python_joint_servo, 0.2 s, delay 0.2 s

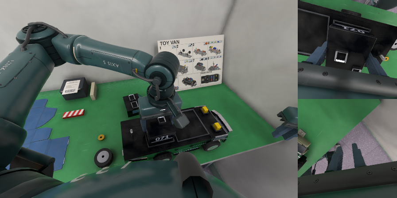R joints 96 71 -103 103 -91 82 31, 433 -381 114, 1 -1 -100, 0 -100 1, 23. L joints 96 27 -93 123 -86 87 125, 326 52 166, 1 0 -100, -49 87 -1, 83. Torso joints 382. Base. Head 16 46. Camera 107 22 512, 67 19 -72, 27 -96 0
right.servo_j([1.672, 1.247, -1.806, 1.797, -1.582, 1.423, 0.548])
right.gripper.move(0.023)
left.servo_j([1.679, 0.473, -1.618, 2.145, -1.499, 1.519, 2.183])
left.gripper.move(0.083)
torso.move(0.382)
base.move(0.000, 0.000, 0.000)
head.move(0.272, 0.798)

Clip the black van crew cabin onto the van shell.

left.servo_j([1.663, 0.473, -1.628, 2.135, -1.500, 1.514, 2.173])
left.gripper.move(0.073)
head.move(0.270, 0.798)
